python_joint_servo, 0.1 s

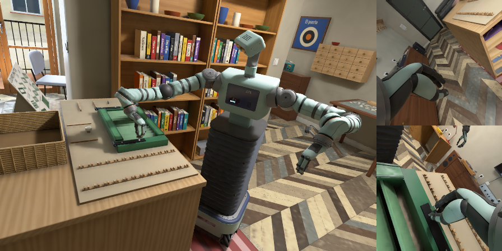R joints 67 46 -22 43 127 -116 -45, 608 -316 80, 0 0 -100, 8 100 0, 4, tips 13 30 105, 20 48 105, 5 46 106. L joints 37 86 -17 103 106 -73 25, 519 401 161, 0 0 -100, -94 34 0, 12, tips 12 -27 104, 20 -51 105, 6 -52 105. Torso joints 192. Base. Camera 1378 321 600, -82 -40 -40, -49 86 13
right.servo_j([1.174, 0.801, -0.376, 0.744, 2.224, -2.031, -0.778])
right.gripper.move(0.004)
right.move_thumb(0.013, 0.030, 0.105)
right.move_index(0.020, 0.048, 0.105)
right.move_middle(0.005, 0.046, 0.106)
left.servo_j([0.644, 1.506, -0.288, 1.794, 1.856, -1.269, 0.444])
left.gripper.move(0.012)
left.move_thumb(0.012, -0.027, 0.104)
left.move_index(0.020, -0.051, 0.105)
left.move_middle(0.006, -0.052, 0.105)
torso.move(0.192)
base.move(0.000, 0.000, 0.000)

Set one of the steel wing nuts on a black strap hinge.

right.servo_j([1.169, 0.800, -0.375, 0.744, 2.220, -2.026, -0.785])
right.gripper.move(0.000)
right.move_thumb(0.013, 0.042, 0.101)
right.move_index(0.019, 0.042, 0.103)
right.move_middle(0.005, 0.040, 0.103)
left.move_thumb(0.013, -0.027, 0.104)
